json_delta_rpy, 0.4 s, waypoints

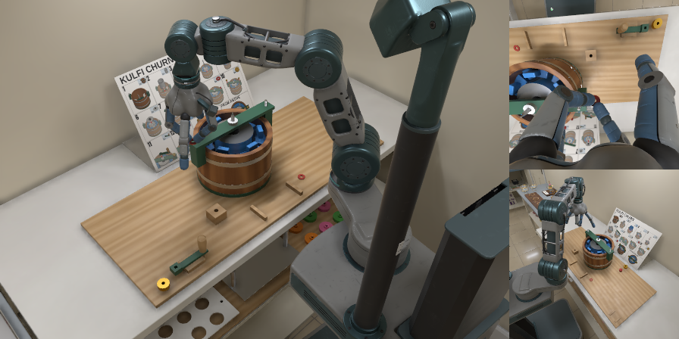R 498 223 252, 0 1 -100, 68 73 1, 3, tips 0 -11 152, 98 0 155, 0 11 152, -98 0 155. Base. Camera -372 686 1039, 59 -44 -68, -60 -80 0

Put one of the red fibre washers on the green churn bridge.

{"arm": {"position": {"x": 43.9, "y": -33.9, "z": 11.6}, "rotation": {"roll": -0.3, "pitch": -0.1, "yaw": 19.4}, "grip": 0.00, "thumb": {"thumb_x": 0.0, "thumb_y": 20.8, "thumb_z": -15.0}, "index": {"index_x": -1.7, "index_y": 0.0, "index_z": 0.9}, "middle": {"middle_x": 0.0, "middle_y": -32.1, "middle_z": -26.5}, "ring": {"ring_x": 0.8, "ring_y": 0.0, "ring_z": 0.4}}}
